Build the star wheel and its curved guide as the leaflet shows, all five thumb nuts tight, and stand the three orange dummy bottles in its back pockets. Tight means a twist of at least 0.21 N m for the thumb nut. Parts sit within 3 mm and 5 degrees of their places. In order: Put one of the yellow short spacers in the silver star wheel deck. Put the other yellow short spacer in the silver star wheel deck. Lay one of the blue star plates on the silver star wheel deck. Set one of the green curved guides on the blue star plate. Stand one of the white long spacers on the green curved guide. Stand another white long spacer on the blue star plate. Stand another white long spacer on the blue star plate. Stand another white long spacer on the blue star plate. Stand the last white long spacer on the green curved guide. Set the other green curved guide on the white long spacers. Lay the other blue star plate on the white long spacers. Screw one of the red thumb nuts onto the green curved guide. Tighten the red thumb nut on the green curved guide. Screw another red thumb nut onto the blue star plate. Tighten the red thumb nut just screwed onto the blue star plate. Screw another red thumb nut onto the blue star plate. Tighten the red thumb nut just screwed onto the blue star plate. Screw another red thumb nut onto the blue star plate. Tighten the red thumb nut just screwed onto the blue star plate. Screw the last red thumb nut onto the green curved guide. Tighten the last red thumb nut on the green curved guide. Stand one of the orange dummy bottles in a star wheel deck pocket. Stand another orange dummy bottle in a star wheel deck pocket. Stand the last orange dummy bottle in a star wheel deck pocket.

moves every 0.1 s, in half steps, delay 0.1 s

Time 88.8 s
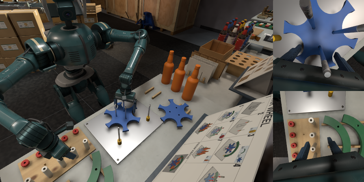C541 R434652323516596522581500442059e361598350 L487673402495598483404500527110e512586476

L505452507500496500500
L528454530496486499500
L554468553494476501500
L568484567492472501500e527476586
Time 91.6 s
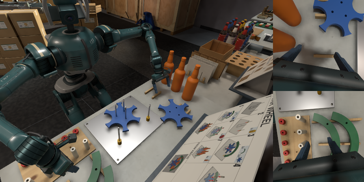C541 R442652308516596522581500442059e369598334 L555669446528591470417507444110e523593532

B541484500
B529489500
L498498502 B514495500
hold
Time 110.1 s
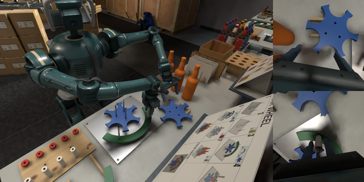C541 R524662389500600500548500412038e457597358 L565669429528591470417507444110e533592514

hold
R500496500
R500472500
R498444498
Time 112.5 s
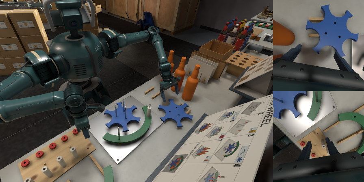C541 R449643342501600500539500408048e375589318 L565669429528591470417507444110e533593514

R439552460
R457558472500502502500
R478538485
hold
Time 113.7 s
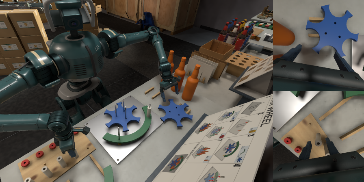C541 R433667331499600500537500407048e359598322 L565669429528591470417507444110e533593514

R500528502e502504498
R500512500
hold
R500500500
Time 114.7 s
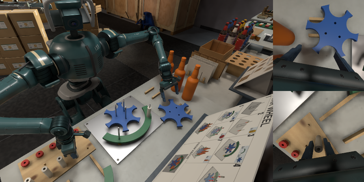C541 R432672332500600500537500407029e360599322 L565669429528591470417507444110e533593514

hold
R500496500
R504474503
R509450507
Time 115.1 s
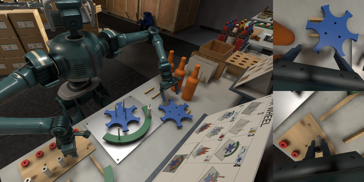C541 R432672332501600500537500407020e360599322 L565669429528591470417507444110e533593514

R529440526500498500500
R551440545
R563446557500496502500e583468479
R565450561500494502500e591468482 Le500500502
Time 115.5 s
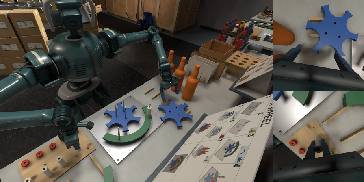C541 R438660337501600500538499407020e366596320 L565669429528591470417507444110e533593514

R565452559e592472488
R567456561502496500500e596474494
R569458561500496498500e596472502
R569458561500496498500e597472511
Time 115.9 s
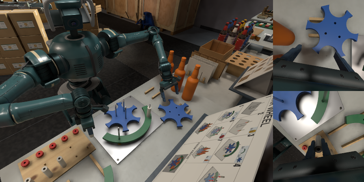C541 R451651348500600499540500408020e386590317 L565669429528591470417507444110e533592514

R569458561500496500500e597470517
R569460561500494500500
R571460562
R571462562500496498500
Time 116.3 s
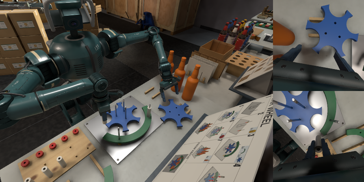C541 R468641363499600499544499410020e407583320 L565669429528591470417507444110e533593514

R570464564500496500500
R568468563502496500500
R565476559502496498500
R556486550500496498500
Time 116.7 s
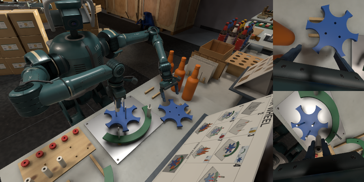C541 R481634375499600499546500411020e426579329 L565669429528591470417507444110e533593514

R535494529
R513498510
R500498500
hold
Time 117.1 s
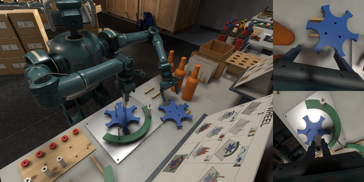C541 R491631384500600499548500412020e434578335 L565669429528591470417507444110e533593514

hold
hold
R500510500
R500520500e498502498
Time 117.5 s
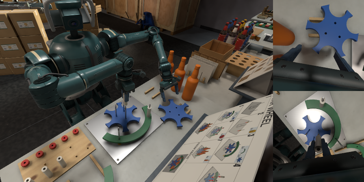C541 R491631384500600500548500412020e434578335 L565669429528591470417507444110e533593514

R500522500
R500516500
R500516500
R500518500
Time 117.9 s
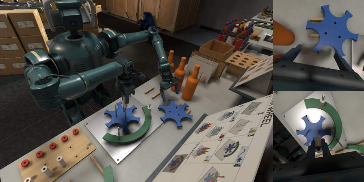C541 R491635384500600499548500412020e434579334 L565669429528591470417507444110e533593514

R500512500
R500504500
hold
hold
R500516500
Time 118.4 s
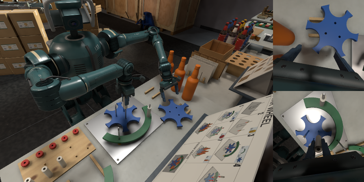C541 R491638384500600500548500412020e435580334 L565669429528591470417507444110e533593514

R500534500
R498556500
R500572500500500498500
R500582500
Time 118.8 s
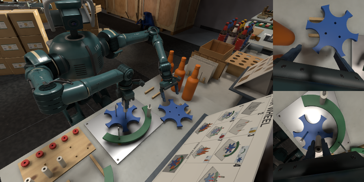C541 R491647384500600499548500412020e435583334 L565669429528591470417507444110e533593514

R500578500
R500556500
R500530500
hold
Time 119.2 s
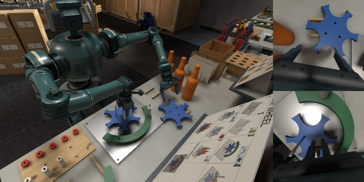C541 R491661384501600500548499412020e437592333 L565669429528591470417507444110e533593514

R500502500
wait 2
R500510500
R500516500
R500518500
hold
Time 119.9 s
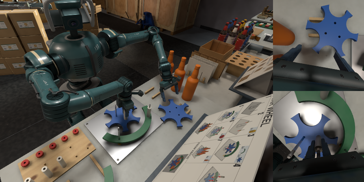C541 R491661384501600499548499412020e437592333 L565669429528591470417507444110e533592514

hold
R500510500
R500502500
hold
R500500500
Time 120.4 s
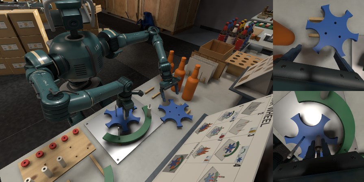C541 R491661384501600500548499412020e437592333 L565669429528591470417507444110e533593514

hold
hold
R500500500500500500528
hold
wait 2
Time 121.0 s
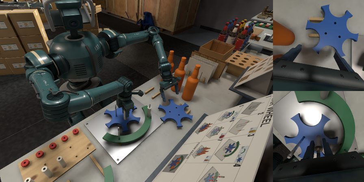C541 R491661384501600500548499412031e437592333 L565669429528591470417507444110e533593514

hold
hold
R500484500
R500456500
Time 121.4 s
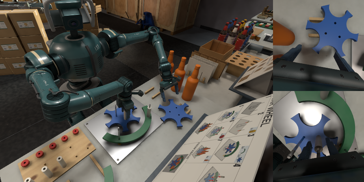C541 R491661384501600500548499412048e437592333 L565669429528591470417507444110e533593514

R491432493
R477422479500502500500
R455434458
R435458441500504502500e423476458
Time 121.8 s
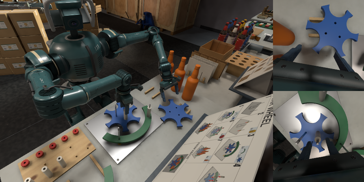C541 R488649382501600499547499412048e433586331 L565669429528591470417507444110e533593514

R424480432e407486454
R421490427500504500500e397496456
R421496427500504500500e392506462
R421500427500504502500e391512470
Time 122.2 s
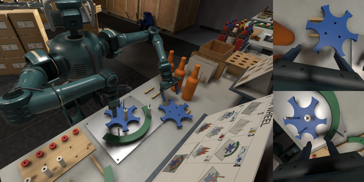C541 R473642368501600500545499411048e413583322 L565669429528591470417507444110e533592514

R419504427500504502500e388514479
R419508427500504502500e385518487
R421510427500504502500e389518498
R421512427500504502500
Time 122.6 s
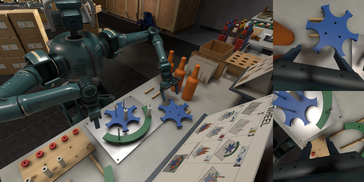C541 R456643352501600500543499410048e389586317 L565669429528591470417507444110e533593514

R421514427500504502500
R420518429500504500500
R422522429500504500500
R422526429500504502500
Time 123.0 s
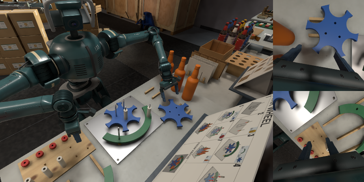C541 R438646336501600500540500408048e365592320 L565669429528591470417507444110e533593514

R430534436500504502500
R442546446498504500500
R460540465
R482520484
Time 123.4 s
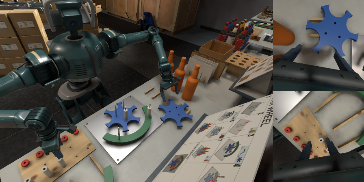C541 R423654323501600500537500407048e348597327 L565669429528591470417507444110e533593514

hold
R502500500500502502500
hold
R500500500500500500500
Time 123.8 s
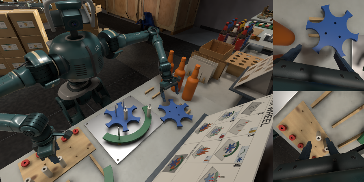C541 R421656321500600500537500407048e346598329 L565669429528591470417507444110e533593514

R500514500
R502538500
R502558500
R500566498
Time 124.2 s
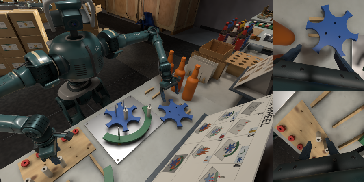C541 R421660321500600500537500407048e347598328 L565669429528591470417507444110e533593514

R500556500
R500538500
R500520500
hold
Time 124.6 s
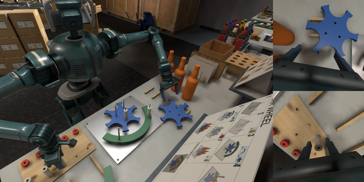C541 R421672321500600500537500407048e348600327 L565669429528591470417507444110e533593514

hold
hold
hold
R500500500500500500460
R500500500500500500460
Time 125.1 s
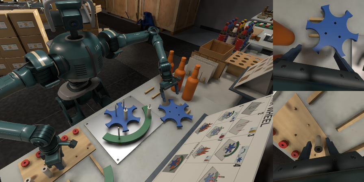C541 R421672321500600500537500407047e348600327 L565669429528591470417507444110e533593514

R500500500500500500460
R500500500500500500466
hold
hold
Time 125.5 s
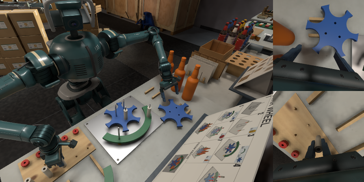C541 R421672321500600500537500407020e348600327 L565669429528591470417507444110e533593514

R500496500
R503474504
R509450511500498500500
R528440532500494500500e517484490
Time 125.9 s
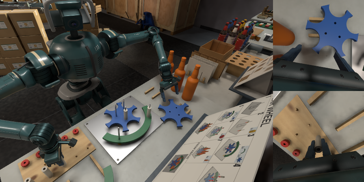C541 R422669321500600499537499407020e348600327 L565669429528591470417507444110e533593514

R547444555502490500500e541480479
R558450566500490500500e560478472
R557454570500490500500e570480471
R559454570500490500500e576478472
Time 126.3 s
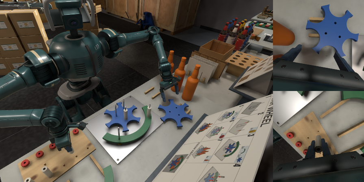C541 R430658331500600499542499409020e356596323 L565669429528591470417507444110e533592514

R559458570502490500500e584470477
R561460573502490500500e593466482
R561460573500490500500e597470486
R561460573500488500500e602470493
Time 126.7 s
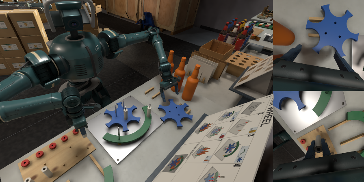C541 R445648348500600499550500413020e374590318 L565669429528591470417507444110e533593514

R561464573502488498500e600468503
R563464573502490498500
R563464573500490500500
R561466574500490500500
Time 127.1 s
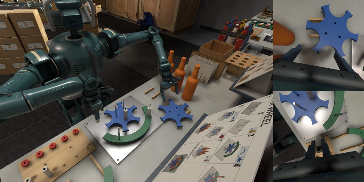C541 R457641362500600500556500417020e396583318 L565669429528591470417507444110e533593514

R563468575500490498500
R563470575500490498500
R563472575500490500500e591474548
R563476575502490500500e584476553
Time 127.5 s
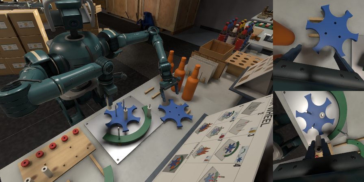C541 R472633380500600499563499422020e418577325 L565669429528591470417507444110e533593514

R563482575502488498500
R558496568500490498500
R547510555500492498500
R528512532
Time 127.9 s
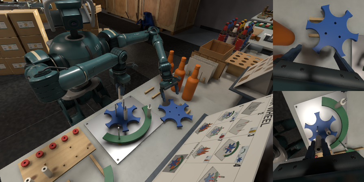C541 R485630396500600499568500427020e435574337 L565669429528591470417507444110e533593514

R509506509500498500500
R500500500
hold
hold
hold
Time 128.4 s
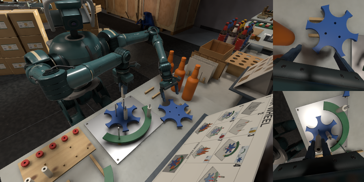C541 R487631398500600499569500428020e439574340 L565669429528591470417507444110e533593514

R500510498
R500520498
R500520500
R500516500
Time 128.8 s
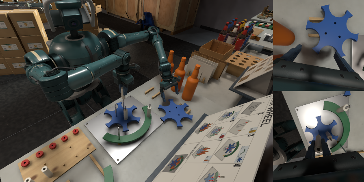C541 R487634398500600500569500428020e440576340 L565669429528591470417507444110e533593514

R498516500
R500518500
R500512500
hold
